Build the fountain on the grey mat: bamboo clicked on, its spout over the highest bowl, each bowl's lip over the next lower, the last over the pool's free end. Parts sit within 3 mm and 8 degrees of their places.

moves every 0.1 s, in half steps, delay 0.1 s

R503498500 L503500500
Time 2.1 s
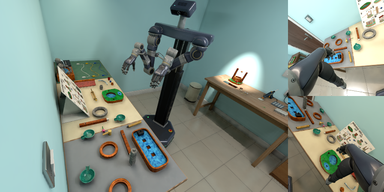C533 R484627545500600500440500420096t515488623i521606624m504606625r487607622l472604602e532637595 L537612477500600500560500580096t515512623i521394624m504394625r487393622l472396602e563612552

B503500498
B509498493
B519496486
B528495478
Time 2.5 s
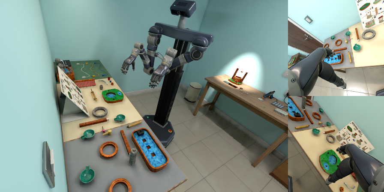C533 R482626545500600500438500421096t515488623i521606624m504606625r487607622l472604602e529637593 L532612476500600500562500578096t515512623i521394624m504394625r487393622l472396602e559612550

B537493472
L496502496 B543491467
B549490463
B553489459
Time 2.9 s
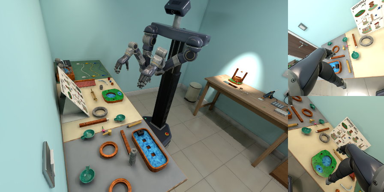C533 R464626542500600500431500428096t515488623i521606624m504606625r487607622l472604602e517637587 L508612469500600500569500572096t515512623i521394624m504394625r487393622l472396602e542612540

B556488457
R500500503 B557488456
B557488456
B555488457
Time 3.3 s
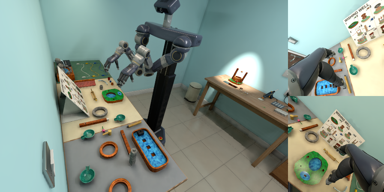C533 R440627542500600500422500438096t515488623i521606624m504606625r487607622l472604602e499637580 L474612464500600500578500562096t515512623i521394624m504394625r487393622l472396602e518612530

B551489460
B546491465
B540493470
B532494475
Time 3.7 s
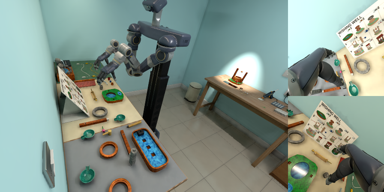C533 R420627545500600500415500447096t515488623i521606624m504606625r487607622l472604602e484637576 L445612464500600500585500553096t515512623i521394624m504394625r487393622l472396602e497612525

B523495482
B514497489
hold
hold
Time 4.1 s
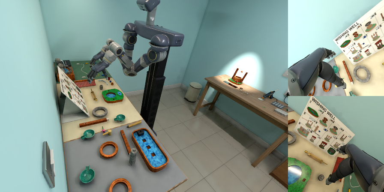C533 R414627547500600500413500450096t515488623i521606624m504606625r487607622l472604602e478637575 L436612465501600500587500550096t515512623i521394624m504394625r487393622l472396602e490612523

hold
hold
hold
hold
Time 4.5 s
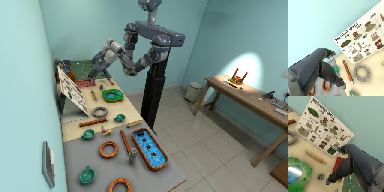C533 R415626547500600500413500450096t515488623i521606624m504606625r487607622l472604602e478637575 L437612465500600500587500550096t515512623i521394624m504394625r487393622l472396602e490612523

hold
hold
hold
hold
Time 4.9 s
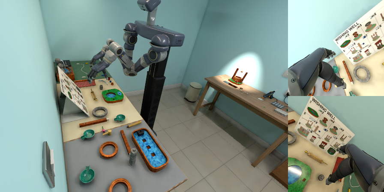C533 R415627547500600500413500450096t515488623i521606624m504606625r487607622l472604602e478637575 L437612465500600500587500550096t515512623i521394624m504394625r487393622l472396602e490612523

Ri501500500r500489501l500498501
Ri502500500m501500500r500458494l502476507
Ri502500500m502500500r502437467l506446496
Rm502500500r503451448l507440468
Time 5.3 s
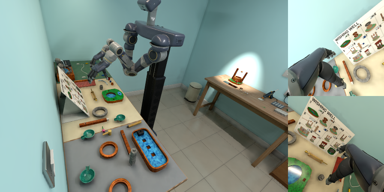C533 R415627547500600500413500450096t515488623i523605624m505606625r488560612l474574609e478637575 L436612465500600500587500550096t515512623i521394624m504394625r487393622l472396602e490612523

Rl505464455
Rl501491466
Rl500501485
Rt500501500i500498501m500499500r500501495l500501494
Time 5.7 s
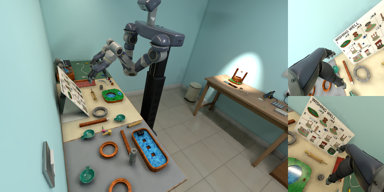C533 R415627547500600500413500450096t515488623i523606624m506606625r490539570l478539562e478637575 L437612465500600500587500550096t515512623i521394624m504394625r487393622l472396602e490612523

R490496498t500509501i500488501m500491500
R470494499t500511501i500486501m500488500
R444494500t500514501i501489500m500488500
R421496500500502500500t500512500i501490500m500488500
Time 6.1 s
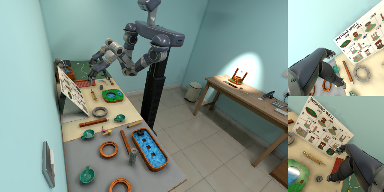C533 R408626547500600500413500450078t515500624i523591626m506594625r490540566l479539559e471637571 L437612465500600500587500550096t515512623i521394624m504394625r487393622l472396602e490612523

R406498498t500512500i500489500m500488500
R400498498t500513500i500489500m500488500
R399498500t500501500i500499500m500496500
R399498500501502503500t501513499i499495499m500495499r500500499l500500499
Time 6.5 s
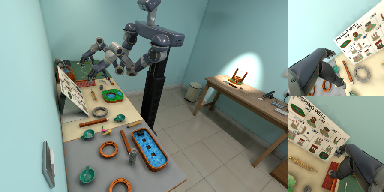C533 R386626546501600500413501450053t515513625i524580626m506581625r490540566l479539559e455633565 L436612465500600500587500550096t515512623i521394624m504394625r487393622l472396602e490612523

R397498499t500502500i500496500m500496500r499500500l501500500
R397498499499502502500t500503500m500495500r499500500
R397502499499502502500t500511498i500494499m500494499r500500499l500500499
R398506497t502527493i499487497m500487496r501500497l500500498
